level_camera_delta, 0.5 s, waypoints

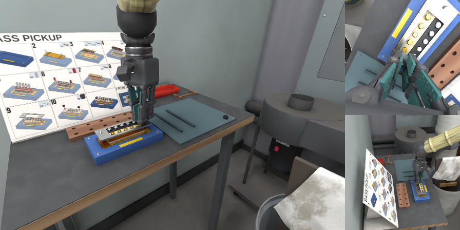R -79 209 433, -1 100 0, -81 -1 58, 11. Camera 274, 0 44 90, 100 -1 0

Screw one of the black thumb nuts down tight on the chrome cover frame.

R501500501501569500515
